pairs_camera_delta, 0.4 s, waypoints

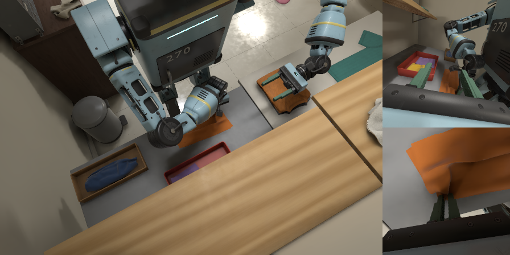R 116 -86 1140, 7 38 92, -93 35 -8, 10. L 302 -140 898, -87 48 -4, -47 -81 35, 65. Base. Camera 1045, -6 -37 -93

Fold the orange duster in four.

R: position x=-2 y=+2 z=+2 rotation rx=+0.0 ry=-0.4 rz=+0.0 grip=+1 | L: position x=+0 y=+0 z=+0 | base forward=+0 left=+0 turn_left=+0.0
